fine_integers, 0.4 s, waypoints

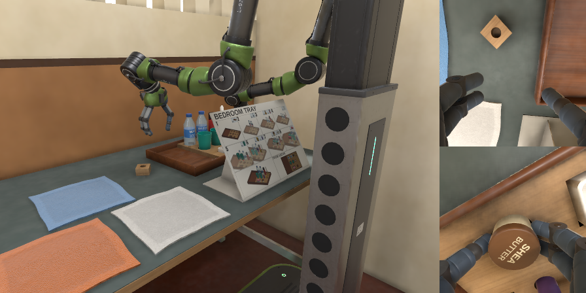R 448 -168 44, 6 0 -100, 31 95 2, 40, tips 0 -29 145, 12 28 146, -12 28 146. L 471 288 182, 0 0 -100, 3 -100 0, 66, tips 0 42 145, 12 -41 146, -12 -41 146. Base. Camera -427 836 448, 69 -66 -31, -69 -72 0
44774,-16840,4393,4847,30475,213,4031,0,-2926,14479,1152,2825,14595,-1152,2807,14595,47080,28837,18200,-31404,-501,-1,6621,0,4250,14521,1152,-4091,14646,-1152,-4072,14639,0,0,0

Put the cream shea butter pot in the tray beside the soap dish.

44740,-16820,4425,4923,30438,241,5325,0,-3730,14516,1151,3605,14633,-1151,3679,14628,47056,28810,18237,-31401,-501,-6,6650,0,4237,14565,1152,-4027,14645,-1151,-4010,14638,16,9,1
